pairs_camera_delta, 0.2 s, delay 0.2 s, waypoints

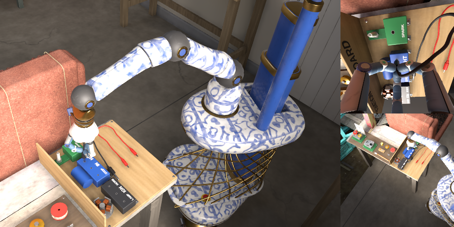R -292 128 1225, -16 70 70, 98 1 22, 4, tips 0 -11 133, 8 4 133, -8 5 133. Camera 1787, 11 -71 -70

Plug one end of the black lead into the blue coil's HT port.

position x=-1 y=+9 z=+8 rotation rx=+0.2 ry=-0.4 rz=+0.5 grip=-4 thumb thumb_x=+0 thumb_y=+15 thumb_z=-11 index index_x=-19 index_y=-10 index_z=-18 middle middle_x=+19 middle_y=-11 middle_z=-17
